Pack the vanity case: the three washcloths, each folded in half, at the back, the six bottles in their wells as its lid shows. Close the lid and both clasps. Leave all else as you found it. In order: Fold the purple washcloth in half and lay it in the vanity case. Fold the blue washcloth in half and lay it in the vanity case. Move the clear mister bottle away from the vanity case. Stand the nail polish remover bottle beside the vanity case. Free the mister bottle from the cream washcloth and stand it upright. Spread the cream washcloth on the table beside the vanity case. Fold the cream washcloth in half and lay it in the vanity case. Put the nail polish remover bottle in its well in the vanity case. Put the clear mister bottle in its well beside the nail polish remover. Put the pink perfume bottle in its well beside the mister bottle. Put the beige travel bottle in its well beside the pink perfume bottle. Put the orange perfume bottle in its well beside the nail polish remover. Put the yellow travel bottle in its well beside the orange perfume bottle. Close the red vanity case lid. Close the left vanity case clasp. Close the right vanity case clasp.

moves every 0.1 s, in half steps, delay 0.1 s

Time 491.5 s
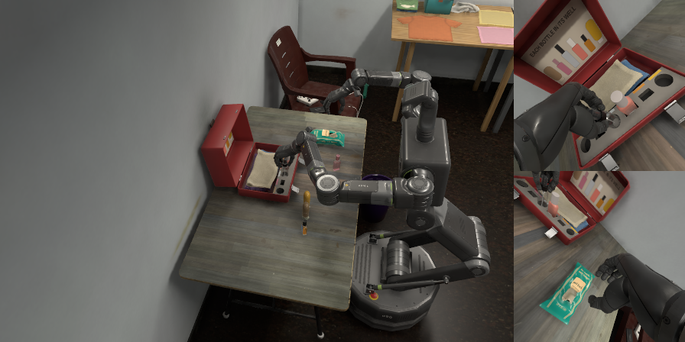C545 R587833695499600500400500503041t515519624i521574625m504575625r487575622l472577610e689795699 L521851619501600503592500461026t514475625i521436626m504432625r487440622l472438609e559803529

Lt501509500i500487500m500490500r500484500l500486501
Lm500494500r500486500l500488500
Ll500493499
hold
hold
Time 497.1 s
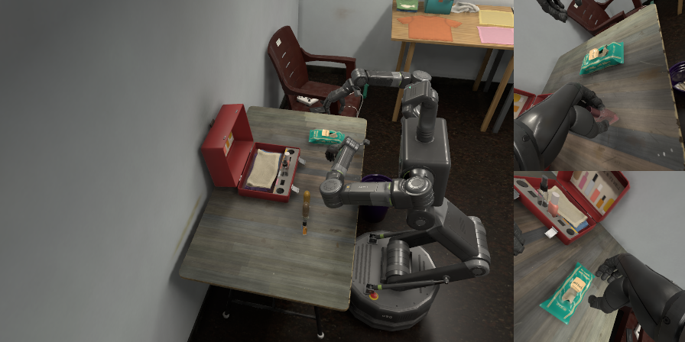C545 R588833695499600500400499503041t515519624i521574625m504575625r487575622l472577610e689795699 L587867636499600500533500406020t515472625i521438626m504434625r487434622l473433609e566819539

Lt500495500i500507499m500505500r500506500l500505500
Lt500500499i500502499m500505500r500506500l500505500
Lt500500499m500505500r500506500l500505500
Lm500505500r500506500l500505500
Lt500494499i500503499m500500499r500505500l500505500
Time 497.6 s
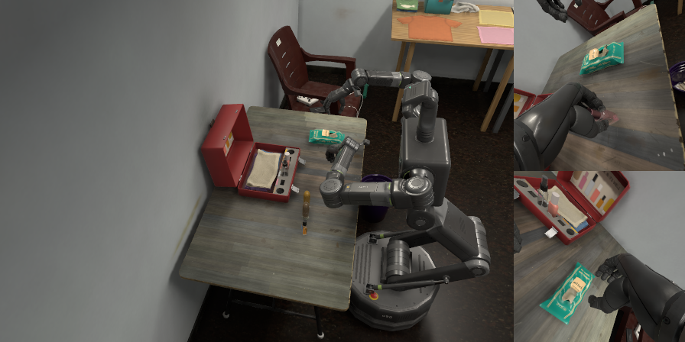C545 R588833695499600500400499503041t515519624i521574625m504575625r487575622l472577610e689795699 L587867636499600500533500406015t515472625i521442626m504442626r487443622l473441609e566819539

Lt501488498i499505499m500500499
Lt501483496i499508498m500501499
Li499509497m500504498
Lt501485496i500512496m500506498r500501500l500502500
hold
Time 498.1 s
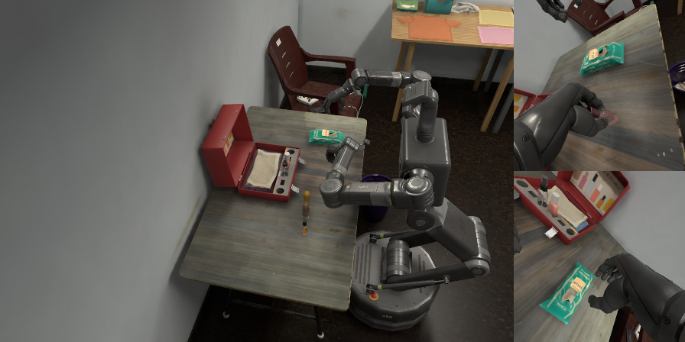C545 R588833695499600500400499503041t515519624i521574625m504575625r487575622l472577610e689795699 L587867636499600500533500406013t515468625i521442626m504440625r487447622l472445609e566819539

Li499511496
hold
hold
hold
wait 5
L501492497
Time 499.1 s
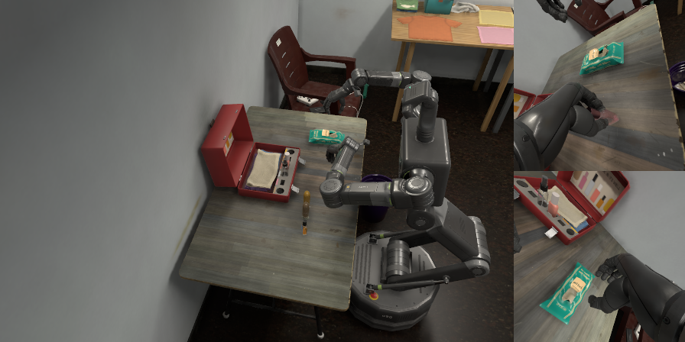C545 R588833695499600500400499503041t515519624i521574625m504575625r487575622l472577610e689795699 L587867636499600500533500406012t515469625i521442626m504441626r487448622l473447609e566819539

L499486498
L499474496
L496466495
L490458491500498500500
L484458484500496500500
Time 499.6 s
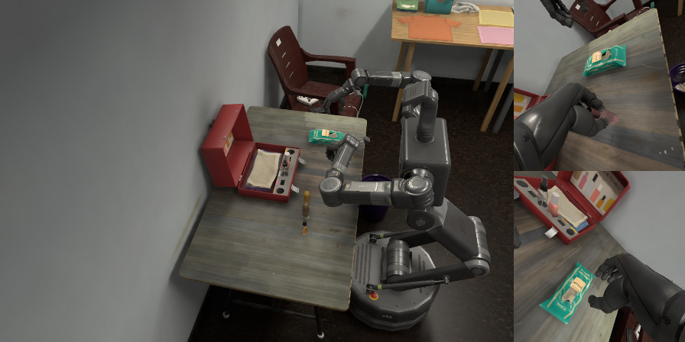C545 R588833695499600500400499503041t515519624i521574625m504575625r487575622l472577610e689795699 L587861636499600500534500406012t515469625i521442626m504441626r487448622l473447609e565817539

L473466476501488497500
L459474468499478498500
L453480463500474500500
L453484461500476500500
L452486459500476500500e489488468
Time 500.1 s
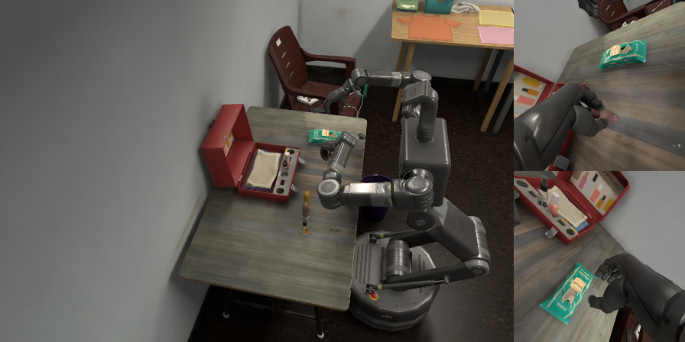C545 R587833695499600500400499503041t515519624i521574625m504575625r487575622l472577610e689795699 L576854627500600500550500413012t515469625i521442626m504441626r487448622l473447609e562813531

L452486459500476500500e490486470
L453486461500474500500
L453486461500474500500
L450486460500476500500
L452484459500476500500
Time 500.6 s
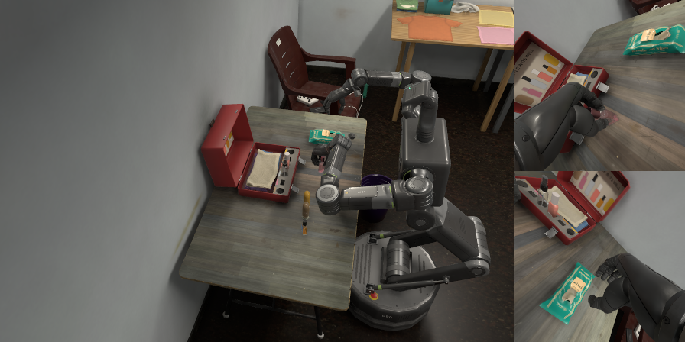C545 R587833695499600500400499503041t515519624i521574625m504575625r487575622l472577610e689795699 L563851617500600500568500427012t515469625i521442626m504441626r487448622l473447609e559811522

L452484459500474500500
L452486459498474501500
L453486461500476500500
L451486462500476500500e496486476
L450488465500476500500
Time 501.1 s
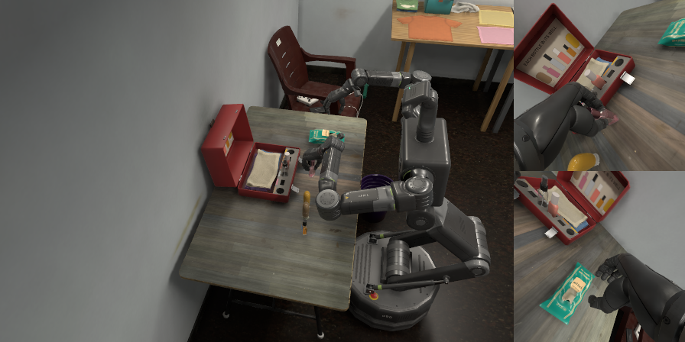C545 R587833695499600500400499503041t515519624i521574625m504575625r487575622l472577610e689795699 L551848608500600501582500443012t515469625i521442626m504441626r487448622l473447609e558810516

L448490472500476500500
L446494479498476501500
L442496486498476501500
L440500491501476502500
L439502494501476502500
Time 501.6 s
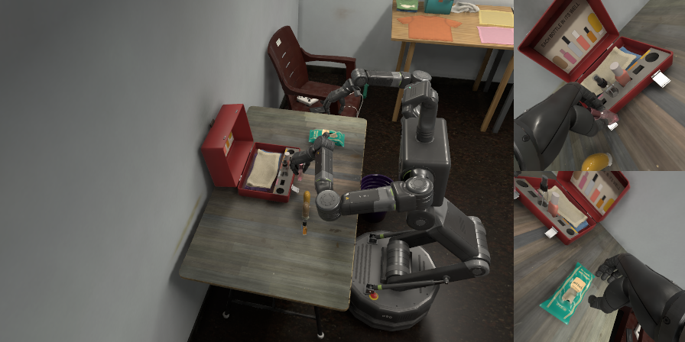C545 R587833695499600500400500503041t515519624i521574625m504575625r487575622l472577610e689795699 L534847602500600500593500465012t515469625i521442626m504441626r487448622l473447609e558808514

L440502498498480501500e499490522
L441500501498484501500e500488523
L443502507501490502500e500494525
L451508511e502500525
L467516509e502504518
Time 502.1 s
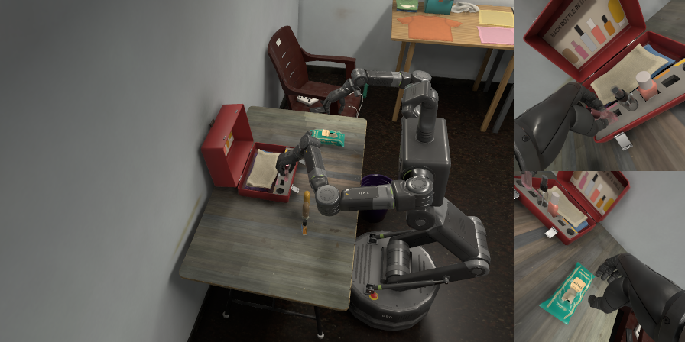C545 R587833695500600500400500503041t515519624i521574625m504575625r487575622l472577610e689795699 L520848604500600499597500476012t515469625i521442626m504441626r487448622l473447609e558807519

L487520505
L497520499
L499510498
L501504497
hold
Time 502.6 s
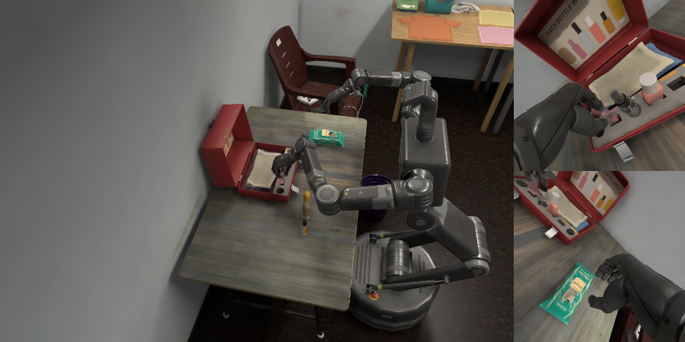C545 R587833695499600500400499503041t515519624i521574625m504575625r487575622l472577610e689795699 L517853605500600499597500476012t515469625i521442626m504441626r487448622l473447609e559808521

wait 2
L501498497
hold
L499500498
L499502498500498500500
L501504497
L501506497
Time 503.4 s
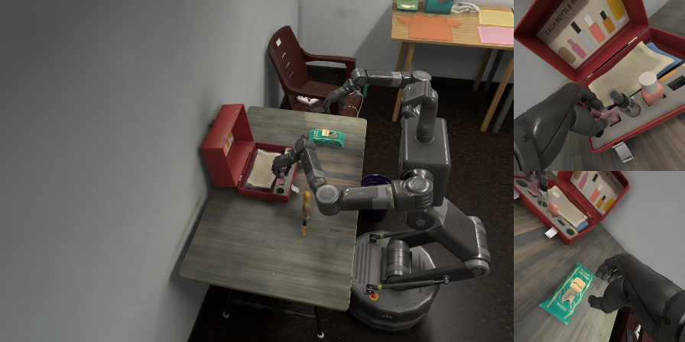C545 R587833695499600500400500503041t515519624i521574625m504575625r487575622l472577610e689795699 L517854605500600499597500477012t515469625i521442626m504441626r487448622l473447609e559809521

L501506497
L501506497
L501508497
L501508497
L501508497
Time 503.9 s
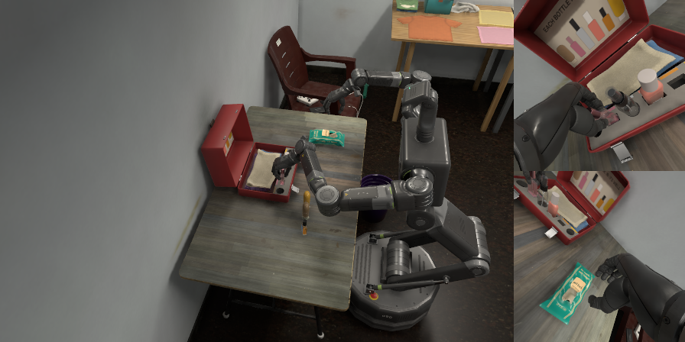C545 R587833695499600500400500503041t515519624i521574625m504575625r487575622l472577610e689795699 L517857605500600499597500477012t515469625i521442626m504441626r487448622l473447609e559811521

L501506497
L501506497
L501506497
L501508497
L501508497
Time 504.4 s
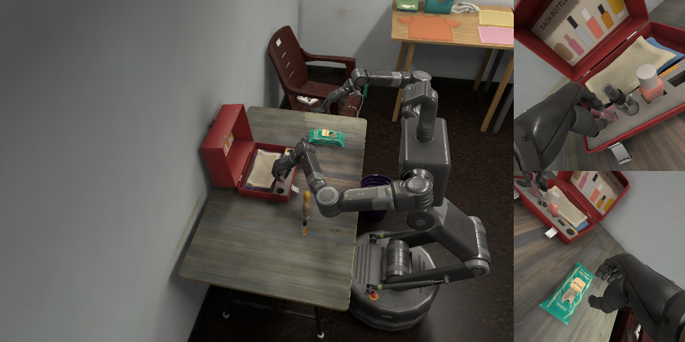C545 R587833695499600500400499503041t515519624i521574625m504575625r487575622l472577610e689795699 L517859605500600499597500477012t515469625i521442626m504441626r487448622l473447609e559812521

L502508499
L502506499
L501498497
hold
hold
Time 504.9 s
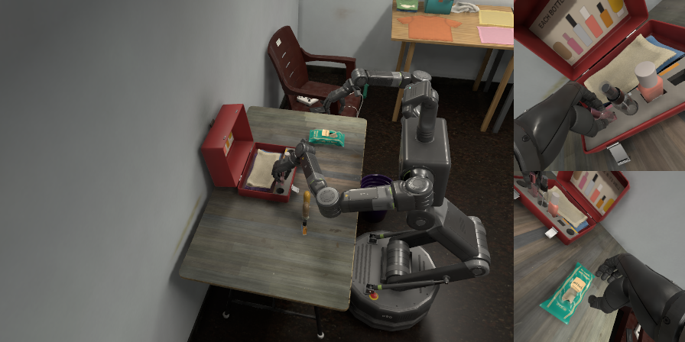C545 R588833695499600500400499503041t515519624i521574625m504575625r487575622l472577610e689795699 L517860605500600499597500477012t515469625i521442626m504441625r487448622l473447609e560812521

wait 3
Lt501485495i500509497
Lt500493498i500504499m500503499
Lt500501500i499500500m500499500
Li500499500r500499500l500499500
Lt500501500i500498500m500498500r500498500l500498500
Lt500502500i500498500m500498500r500497500l500497500
Lt500503500i500497500m500497500r500496500l500496500
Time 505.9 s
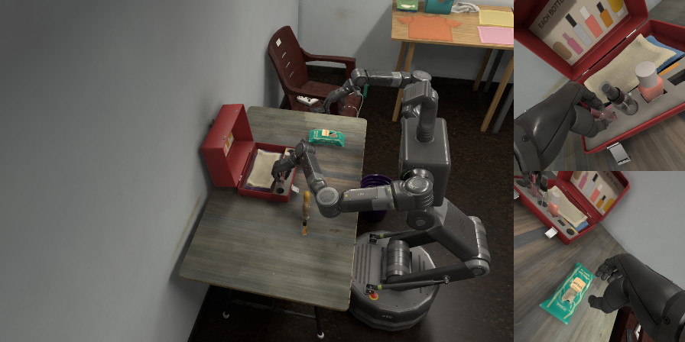C545 R587833695499600500400500503041t515519624i521574625m504575625r487575622l472577610e689795699 L516860605500600499597500477017t515471625i521440626m504439626r487447622l473445609e560812521

Lt500507500i500491500m500492500r500489500l500489500
Lt501511500i500486500m500487500r500484500l499482500
Lt501508499i500488499m500489499r500482500l500483500
Lr500489500l500488500
Lt500501500m500498500r500494500
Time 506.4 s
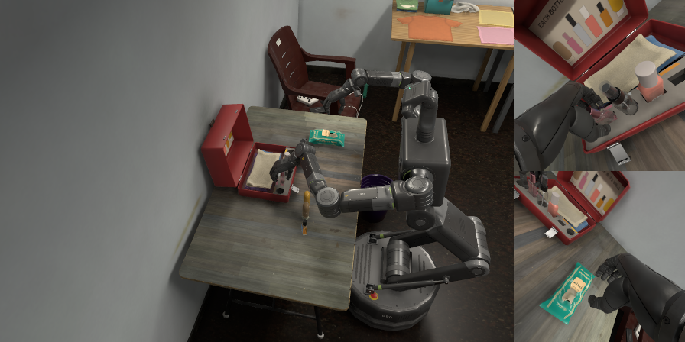C545 R587833695499600500400499503041t515519624i521574625m504575625r487575622l472577610e689795699 L516860605500600499597500477042t515482624i521425625m504425625r487426622l472424609e560813521

hold
hold
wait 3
L501484497
L501464497
L501448497
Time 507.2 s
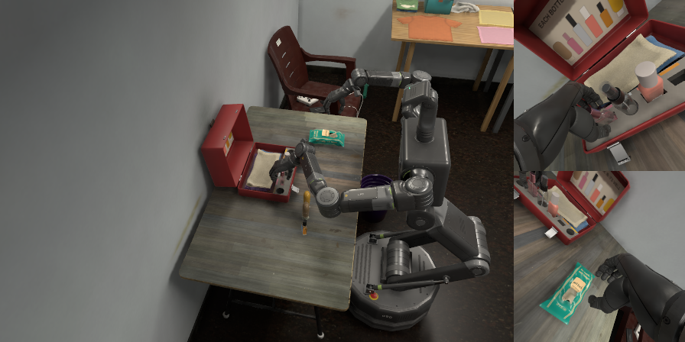C545 R587833695500600500400500503041t515519624i521574625m504575625r487575622l472577610e689795699 L516858605500600499597500477043t515482625i521424625m504425625r487424622l472422609e559811521

L503446497
L501446497
L501446497
L502458499
hold
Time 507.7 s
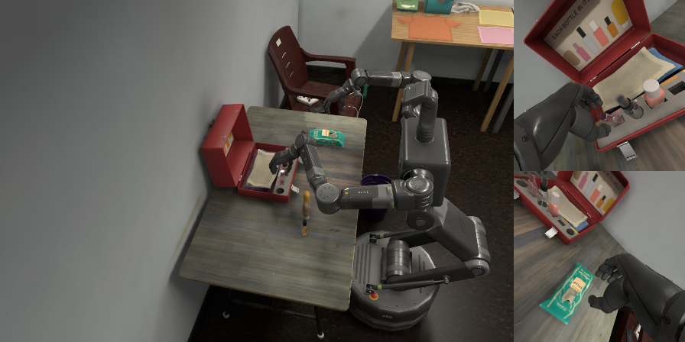C545 R587833695499600500400499503041t515519624i521574625m504575625r487575622l472577610e689795699 L517845605500600500597500477043t515482625i521424625m504425625r487424622l472422609e558805521

hold
L501498497
L504498492t500505500i500495500m500494500r500495500l500495500
L507496485t500510500i500490500m500489500r500490500l500491500
L514496474500498500500m500491500e497496478
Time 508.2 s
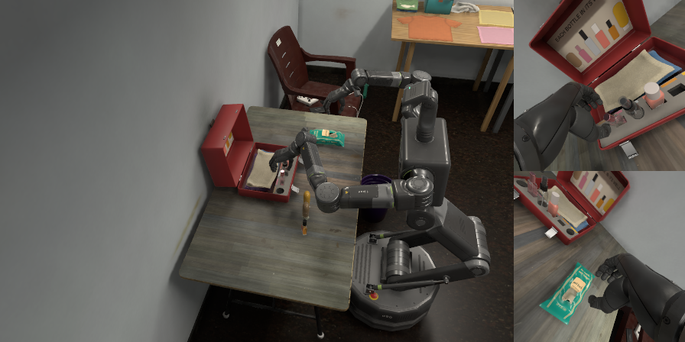C545 R587833695500600500400500503041t515519624i521574625m504575625r487575622l472577610e689795699 L517844603500600499597500477053t515487625i521419625m504419625r487419622l472416610e558805520

L519496464500496500500l501496500e497496467
L527496450500494500500l500498500
L532498440500494500500l500499500
L536498433500494500500
L537496430500494500500
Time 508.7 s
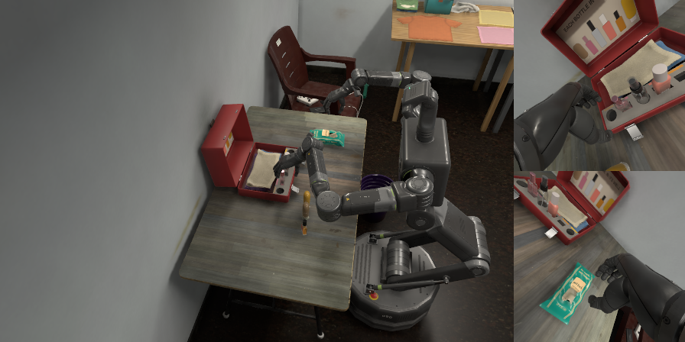C545 R587833695499600500400499503041t515519624i521574625m504575625r487575622l472577610e689795699 L523843592499600499598501481063t515492625i521415625m504414625r487414622l472411609e558806511

L537496430499494498500
L537496430499494498500
L537496430499494498500e511498441
L537496430500492500500e514496438
L537496430500492500500e517498439
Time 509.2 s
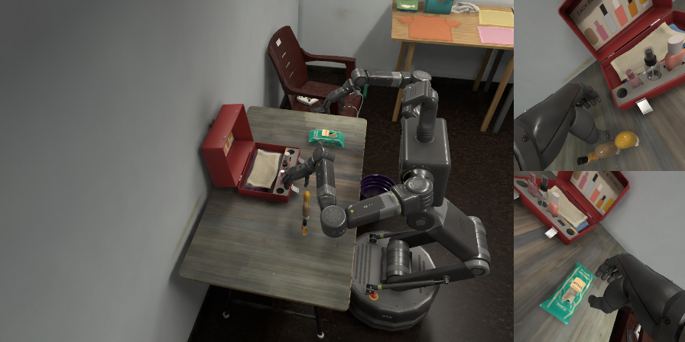C545 R587833695499600500400499503041t515519624i521574625m504575625r487575622l472577610e689795699 L534843572499600500599501488063t515492625i521415625m504414625r487414622l472411609e561807490

L538498432499494498500e520500440
L530508441499496498500
L522518454500496500500
L514532474
L507536489
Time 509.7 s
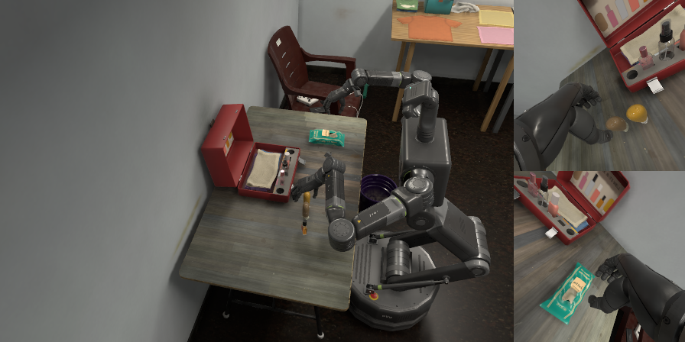C545 R588833695499600500400499503041t515519624i521574625m504575625r487575622l472577610e689795699 L541845559499600500600501492063t515492625i521415625m504414625r487414622l472411609e565808479

L501530497
L499518498
hold
hold
hold
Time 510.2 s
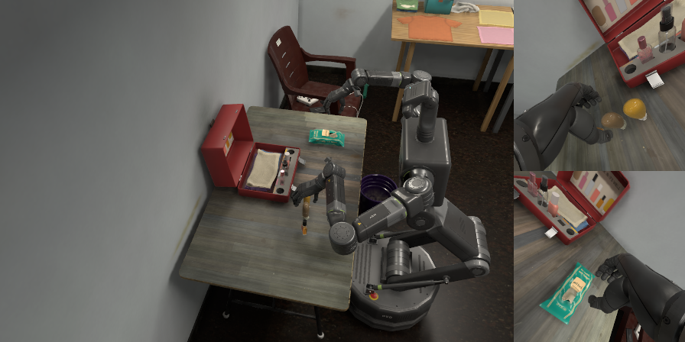C545 R588833695499600500400499503041t515519624i521574625m504575625r487575622l472577610e689795699 L541851559499600500600501492063t515492625i521415625m504414625r487414622l472411609e567811478

L499502498t500498500i500504500m500503500r500503500l500502500
L500508500t500496500i500505500m500505500r500505500l500504500
L502516499l500504500
L502520499502498499500t500500499i500501500m500501500
L501528497t500495500i500503500m500501500
L501534497t500499500i500500501
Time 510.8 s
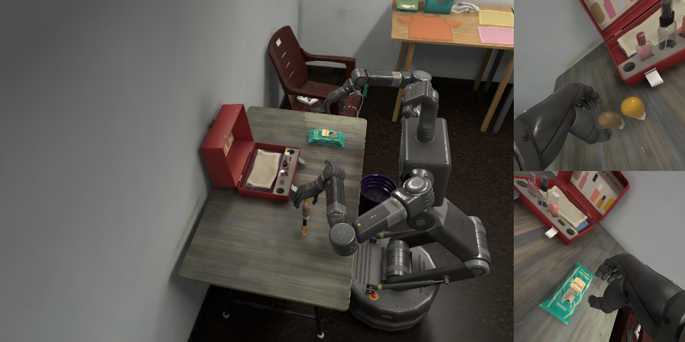C545 R588833695499600500400499503041t515519624i521574625m504575625r487575622l472577610e689795699 L541856559500600500600500492055t515489624i521420625m504419625r487419622l472416610e568814478

L499532498t500499500
L502526499i500499500e500506500
L502516499
L499508498
hold
